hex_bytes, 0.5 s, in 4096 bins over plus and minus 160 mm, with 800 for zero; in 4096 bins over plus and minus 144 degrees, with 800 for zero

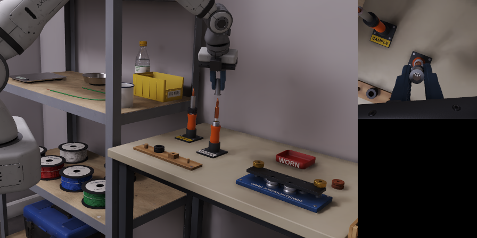R 134 222 1273, 11 92 38, 96 0 -28, 17. Base. Camera 449, 1 26 97, 100 -5 0

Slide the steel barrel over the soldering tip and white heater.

71A7FDB12800800800FF2800800800
